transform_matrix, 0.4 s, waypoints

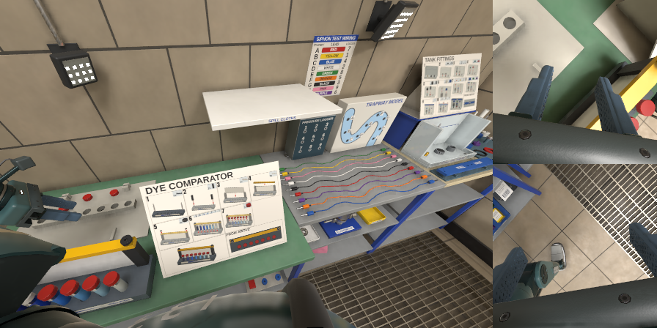R 201 -368 864, 33 1 -94, -2 -100 -1, 110. L 266 544 1035, 46 -26 -85, -46 -89 2, 46. Base. Head 15 40. Camera 111 22 1437, 74 20 -64, 26 -97 0
right matrix: 0.944 -0.017 0.330 0.201 -0.020 -1.000 0.006 -0.368 0.330 -0.013 -0.944 0.864; gripper: 0.110
left matrix: 0.758 -0.458 0.464 0.266 -0.378 -0.889 -0.258 0.544 0.531 0.020 -0.847 1.035; gripper: 0.046
base: 0.000 0.000 0.000
head: 0.262 0.700

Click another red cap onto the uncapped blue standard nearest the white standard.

left matrix: 0.757 -0.458 0.465 0.266 -0.379 -0.889 -0.258 0.544 0.532 0.019 -0.847 1.035
base: -0.007 0.014 0.001
